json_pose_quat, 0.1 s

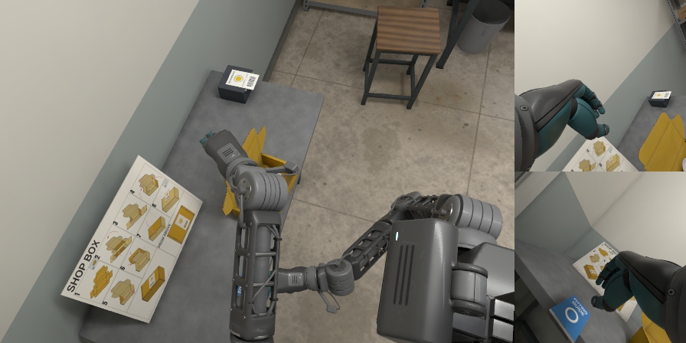R 454 -4 896, 64 12 -76, 69 36 63, 24, tips 15 28 124, 21 66 125, 4 67 125, -12 67 122. L 596 -203 1267, 36 -25 -90, -73 52 -44, 22, tips 15 -28 124, 21 -65 125, 4 -65 125, -12 -65 121. Base. Camera 338 133 1973, 22 -40 -89, -94 -34 -8
{"right": {"position": [0.454, -0.004, 0.896], "rotation": [0.248, 0.513, 0.786, 0.239], "gripper": 0.024, "thumb": [0.015, 0.028, 0.124], "index": [0.021, 0.066, 0.125], "middle": [0.004, 0.067, 0.125], "ring": [-0.012, 0.067, 0.122]}, "left": {"position": [0.596, -0.203, 1.267], "rotation": [0.105, -0.447, 0.865, -0.200], "gripper": 0.022, "thumb": [0.015, -0.028, 0.124], "index": [0.021, -0.065, 0.125], "middle": [0.004, -0.065, 0.125], "ring": [-0.012, -0.065, 0.121]}, "base": [0.000, 0.000, 0.000]}

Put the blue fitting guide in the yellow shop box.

{"right": {"position": [0.438, 0.004, 0.873], "rotation": [0.291, 0.547, 0.731, 0.284], "gripper": 0.025, "thumb": [0.015, 0.027, 0.124], "index": [0.021, 0.067, 0.125], "middle": [0.004, 0.066, 0.125]}, "left": {"rotation": [0.106, -0.447, 0.865, -0.201], "ring": [-0.012, -0.066, 0.122]}}
